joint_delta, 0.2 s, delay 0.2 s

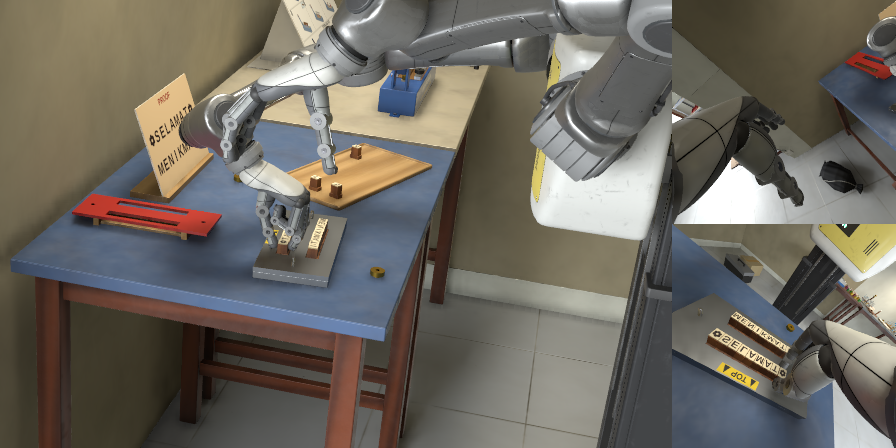R joints 79 19 -87 59 -61 97 50, 522 24 40, -4 0 -100, -100 -4 4, 6, tips 16 35 134, 18 66 136, 7 48 68, -11 47 60. L joints 34 134 -27 144 94 -40 53, 446 400 332, 0 0 -100, -100 0 0, 104, tips 9 10 133, 25 -112 135, 6 -113 135, -11 -113 131. Torso joints 679. Base. Camera 152 1683 815, 15 -90 -40, -97 -21 9

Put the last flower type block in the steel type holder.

R500500500500500500500505t500497500i500503500m500500500r500499500 B500500500
